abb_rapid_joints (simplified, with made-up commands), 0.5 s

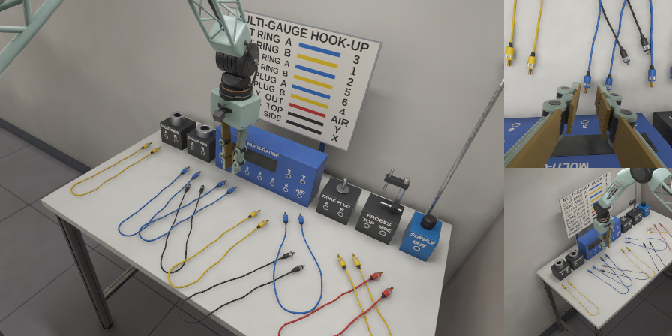R joints -4 53 90 0 37 14, 889 54 120, 0 0 -100, 19 98 0, 26. Torso joints 239. Base. Camera 193 -384 754, 70 37 -62, 52 -85 8
MoveAbsJ [-3.6,52.6,90.3,0.2,37.3,14.2], v10, fine, tool0;
g_MoveTo 26.0;
Set_torso [239.2];
Set_base [0.0,0.0,0.0];

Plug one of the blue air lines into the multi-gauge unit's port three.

MoveAbsJ [-3.6,57.3,91.4,0.2,31.3,14.6], v200, fine, tool0;
Set_base [-0.2,0.0,0.0];
